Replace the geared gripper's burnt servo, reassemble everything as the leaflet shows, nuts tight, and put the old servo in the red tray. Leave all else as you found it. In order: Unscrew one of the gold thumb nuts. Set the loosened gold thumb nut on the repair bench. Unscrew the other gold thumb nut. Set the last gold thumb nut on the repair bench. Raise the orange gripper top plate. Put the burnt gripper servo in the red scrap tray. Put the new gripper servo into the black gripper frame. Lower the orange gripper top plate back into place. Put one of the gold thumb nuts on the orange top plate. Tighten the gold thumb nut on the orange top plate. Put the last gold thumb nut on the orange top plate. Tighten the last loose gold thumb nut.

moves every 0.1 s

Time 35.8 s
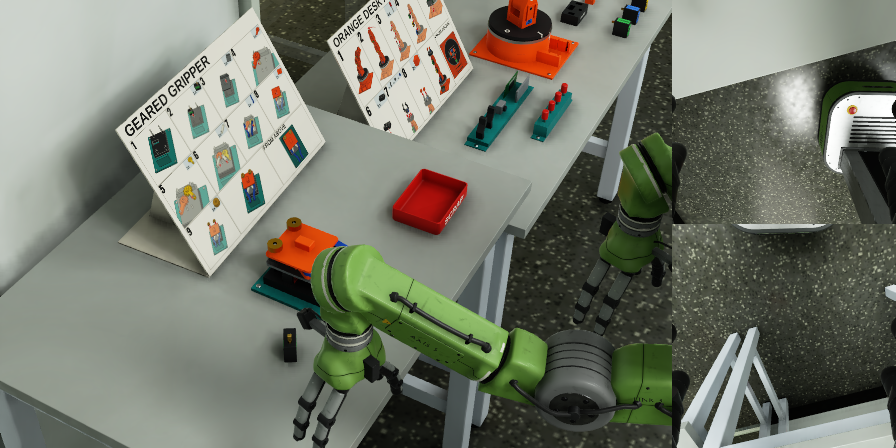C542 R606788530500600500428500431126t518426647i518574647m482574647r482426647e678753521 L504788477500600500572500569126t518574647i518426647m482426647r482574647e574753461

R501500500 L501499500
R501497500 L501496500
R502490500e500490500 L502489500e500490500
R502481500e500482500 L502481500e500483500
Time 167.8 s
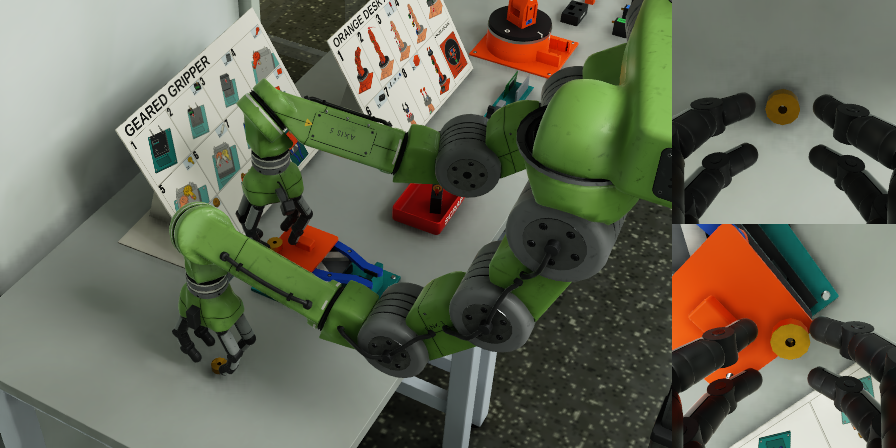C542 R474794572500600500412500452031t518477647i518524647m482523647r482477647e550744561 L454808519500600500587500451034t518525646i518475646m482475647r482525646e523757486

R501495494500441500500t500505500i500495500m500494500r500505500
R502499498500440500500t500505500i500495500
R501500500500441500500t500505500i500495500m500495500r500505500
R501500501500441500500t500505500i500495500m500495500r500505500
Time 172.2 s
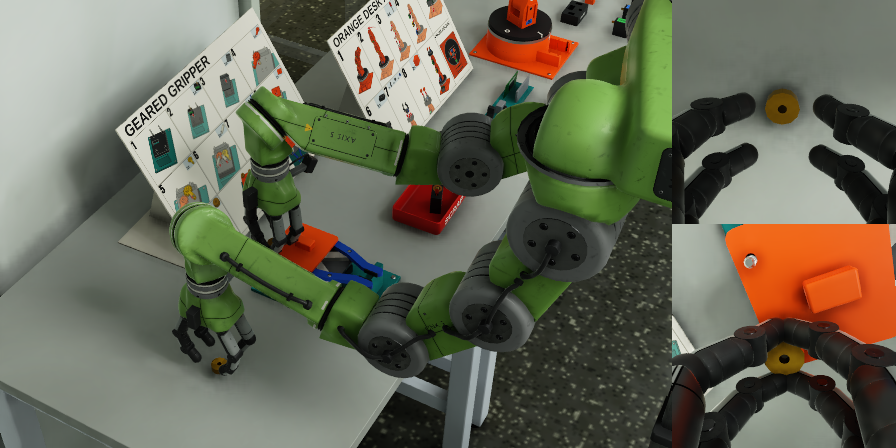C542 R474796570500600500561500421000t519496645i518504646m482505646r482497645e550743560 L454808519500600500587500451034t518525646i518475646m482475647r482525646e523757486

R502499500500557500500
R501499500500558500500
R501498501500557500500
R502499501500557500500
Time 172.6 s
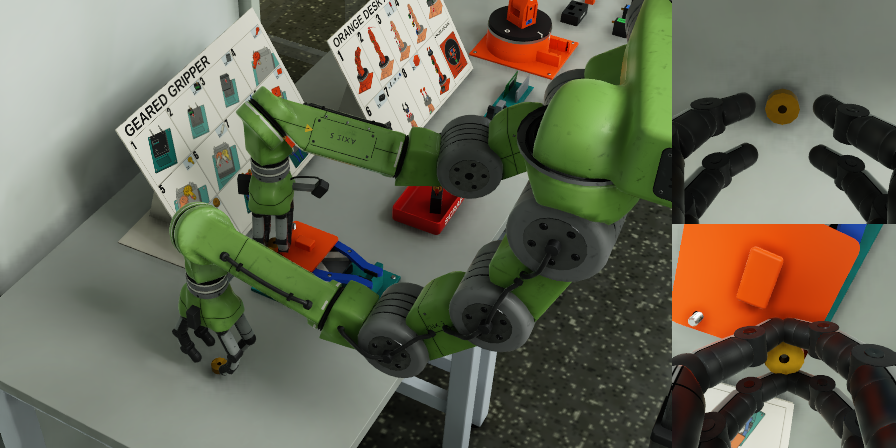C542 R474796570500600500479500402000t519496645i518504646m482505646r482497645e550744560 L454808519500600500587500451034t518525646i518475646m482475647r482525646e523757486

R502499501500557500500
R501499500500557500500
R501499500500557500500
R502499500500557500500
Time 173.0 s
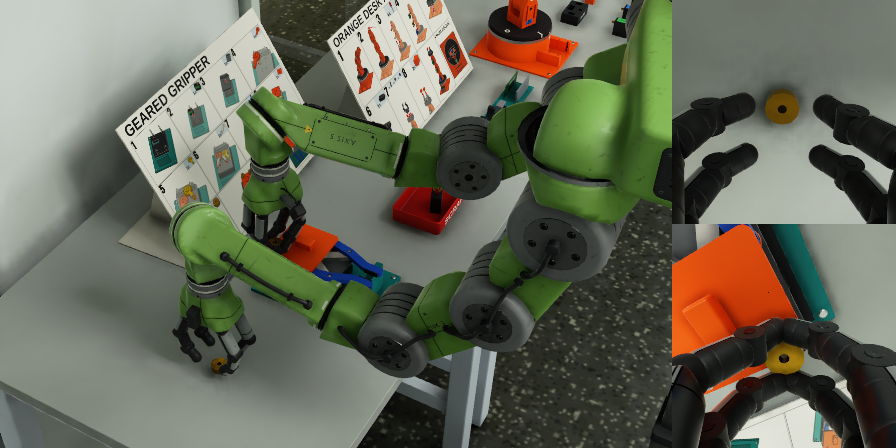C542 R474796570500600500413500452000t519496645i518504646m482505646r482497645e550745560 L454807519500600500587500451034t518525646i518475646m482475647r482525646e523757486

R502499500500557500500
R501499500500557500500
R501499500500553500500i500451452m500450452r500547455
R502499501500534500500t499527481i500460467m500459467r500538469
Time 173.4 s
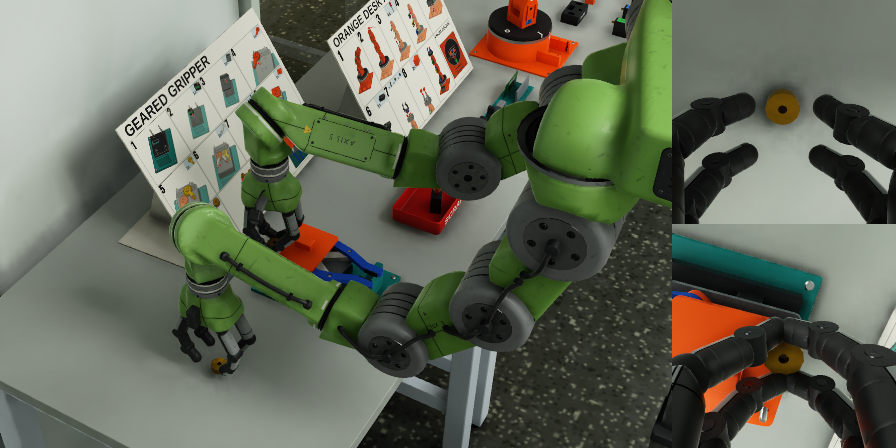C542 R474796570500600500404500528000t519496645i518504646m482505646r482497645e550745560 L454808519500600500587500451034t518525646i518475646m482475647r482525646e523757486

R502499501500512501500t499508495i500485491m500484491r500513492
Rt499493501i500507500m500506500r500492501
R502499500500500500500t500491502i500510501m500509501r500490502
Rt500493501
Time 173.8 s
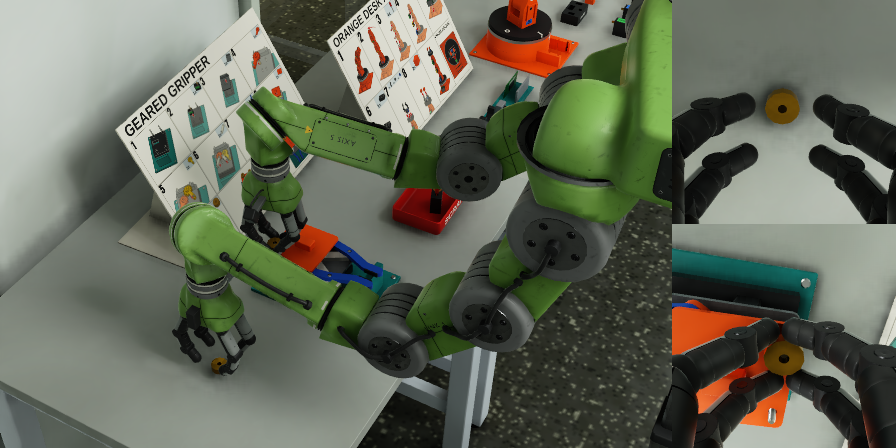C542 R474796570500600500405500533005t518488646i518509646m482510646r482490646e550745560 L454808519500600500587500451034t518525646i518475646m482475647r482525646e523757486

Rt500496501i500508502
hold
R501499500500496500500i500501500r500499500
R501499500500476500500
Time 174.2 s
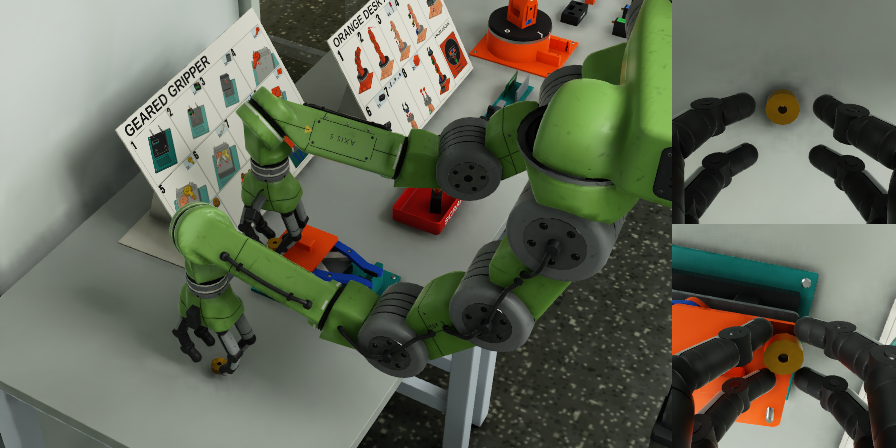C542 R474796570500600500403500526012t518486647i518514647m482514647r482486647e550745560 L454808519500600500587500451034t518525646i518475646m482475647r482525646e523757486

R502499500500455500500
R502499500500446500500
R501498500500444500500
R501498500500443500500
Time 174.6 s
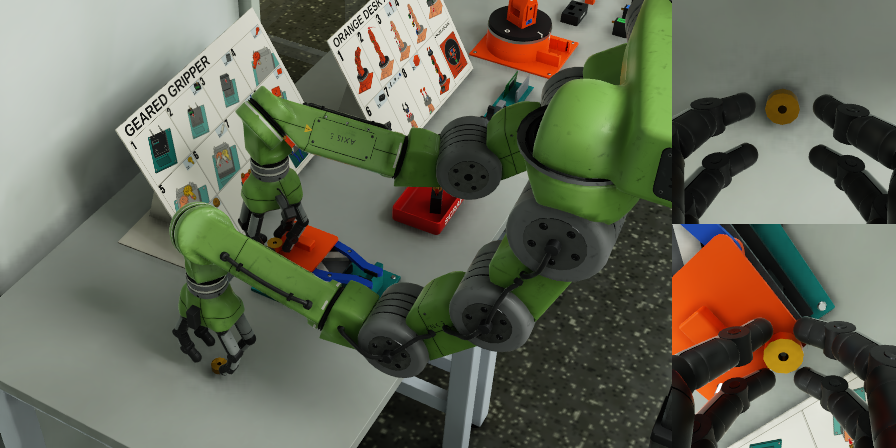C542 R474796570500600500414500449012t518486647i518514647m482514647r482486647e550745560 L454808519500600500587500451034t518525646i518475646m482475647r482525646e523757486

R502499500500443500500
R502498500500443500500
R502498500500443500500
R502498500500443500500
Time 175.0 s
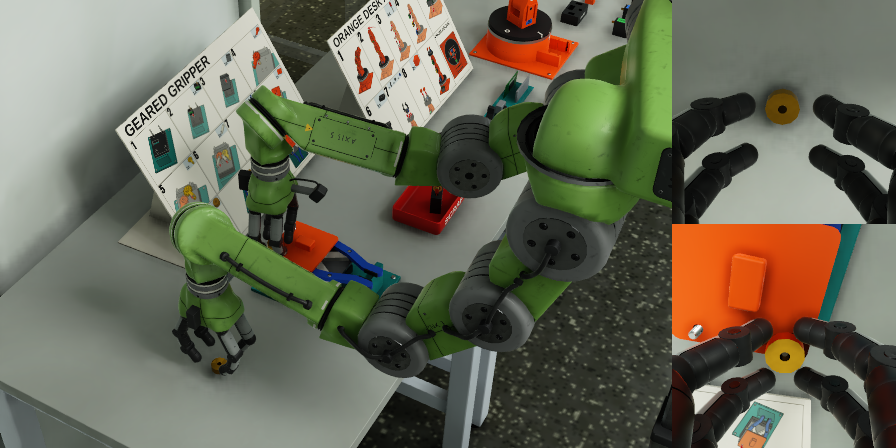C542 R474796570500600500483500401012t518486647i518514647m482514647r482486647e550744560 L454808519500600500587500451034t518525646i518475646m482475647r482525646e523757486

R501499500500444500500
R501499500500444500500
R502498500500443500500
R502498500500443500500
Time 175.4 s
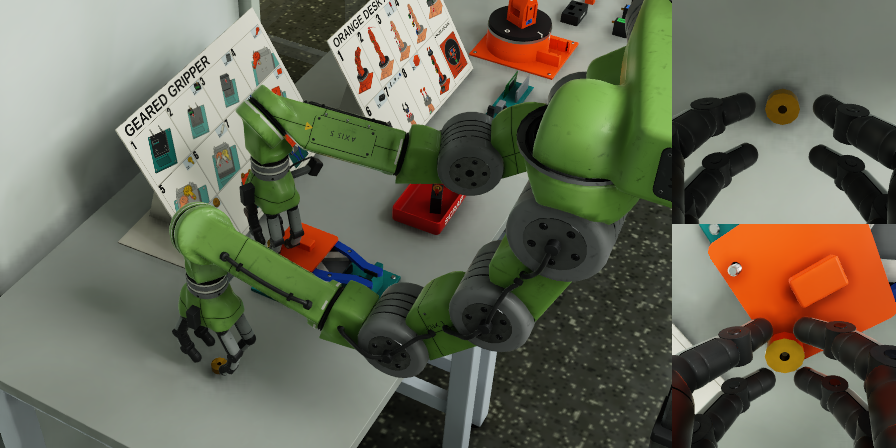C542 R474796570500600500563500422012t518486647i518514647m482514647r482486647e550743560 L454808519500600500587500451034t518525646i518475646m482475647r482525646e523757486

R502499500500443500500e499498501
R501499500500443500500
R501498500500444500500
R502498500500443500500
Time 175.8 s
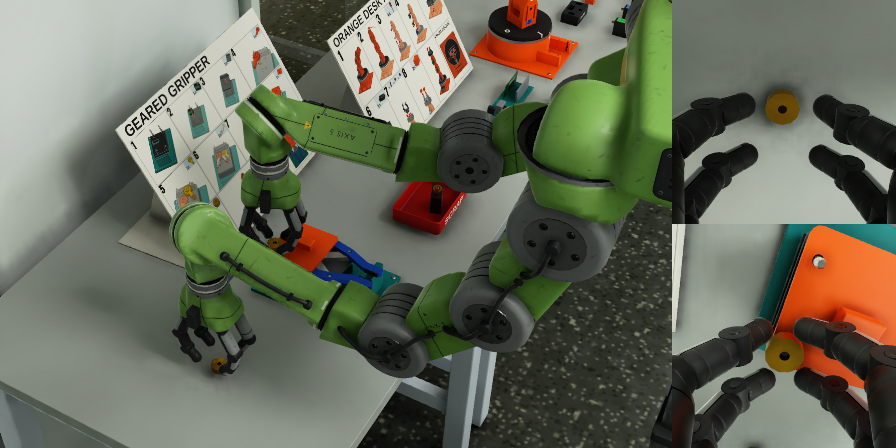C542 R474795570500600500600500496012t518486647i518514647m482514647r482486647e550742560 L454808519500600500587500451034t518525646i518475646m482475647r482525646e523757486

R502498500500443500500
R502499500500443500500
R501499500500443500500
R501500500499443500500
